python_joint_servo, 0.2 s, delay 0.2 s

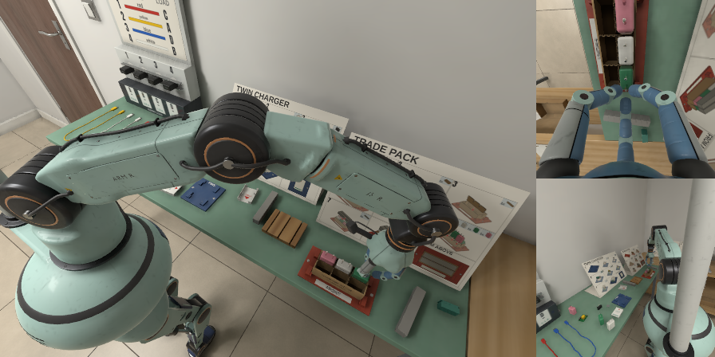R joints 64 61 55 3 67 -34, 286 -589 933, -4 6 -100, 85 -52 -7, 12, tips 0 -14 146, 12 7 147, -12 7 146. Torso joints 322. Base. Camera -69 -494 1537, 59 34 -73, 52 -86 2
arm.servo_j([1.109, 1.063, 0.952, 0.055, 1.168, -0.585])
arm.gripper.move(0.012)
arm.move_thumb(0.000, -0.014, 0.146)
arm.move_index(0.012, 0.007, 0.147)
arm.move_middle(-0.012, 0.007, 0.146)
torso.move(0.322)
base.move(0.000, 0.000, 0.000)

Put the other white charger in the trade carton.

arm.servo_j([1.104, 1.028, 0.996, 0.053, 1.158, -0.610])
arm.gripper.move(0.016)
arm.move_thumb(0.000, -0.016, 0.146)
arm.move_index(0.014, 0.008, 0.147)
arm.move_middle(-0.014, 0.008, 0.146)
